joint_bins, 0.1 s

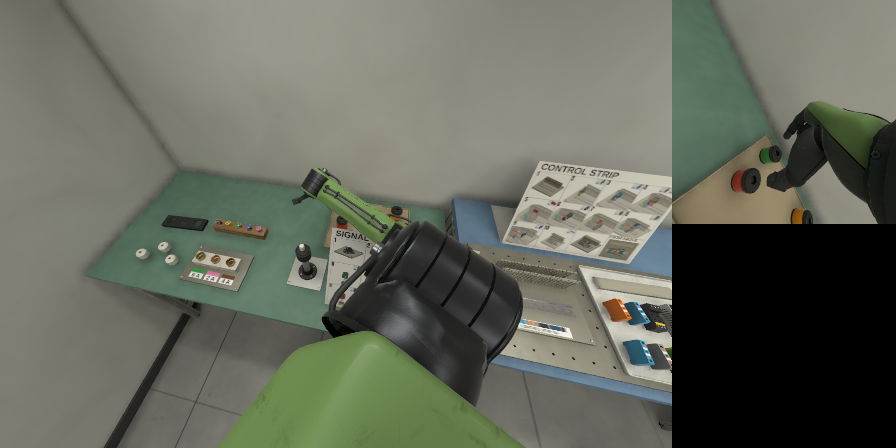R joints 8 37 92 -81 34, 472 -494 185, -20 -26 -94, 77 -64 1, 41, tips 15 8 125, 15 85 126, 6 43 74, -10 40 66. Torso joints 829. Base. Head -52 54. Camera 95 -58 814, 36 -46 -81, -79 -61 0

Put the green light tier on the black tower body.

135 129 110 134 136 109 128 128 128 128 128 128 128 128 128 128 128 128 128 128 128 128 128 128
